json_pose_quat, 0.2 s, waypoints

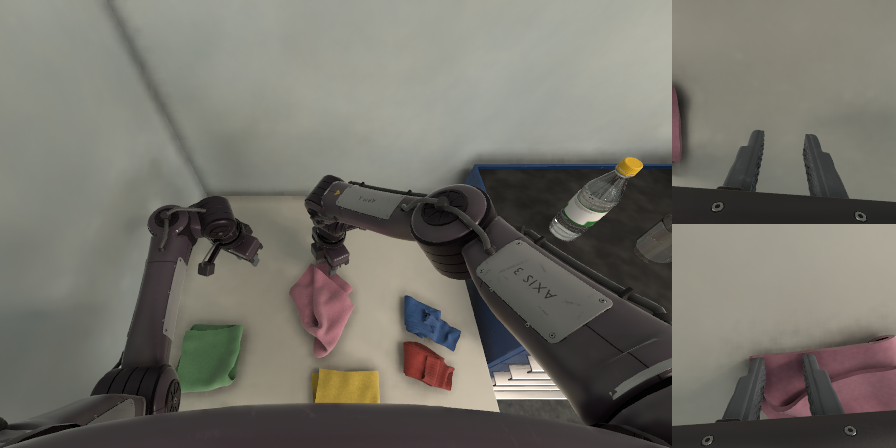R 527 21 820, -3 6 -100, -88 -48 0, 32. L 518 223 876, 13 -5 -99, 43 90 1, 34. Base. Head 0 54. Camera 130 2 1571, 58 0 -82, 0 -100 0
{"right": {"position": [0.527, 0.021, 0.820], "rotation": [0.016, -0.860, 0.510, 0.029], "gripper": 0.032}, "left": {"position": [0.518, 0.223, 0.876], "rotation": [0.068, 0.221, 0.973, -0.011], "gripper": 0.034}, "base": [0.000, 0.000, 0.000], "head": [0.000, 0.949]}

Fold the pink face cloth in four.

{"right": {"position": [0.528, 0.021, 0.816], "rotation": [0.016, -0.860, 0.510, 0.028]}}
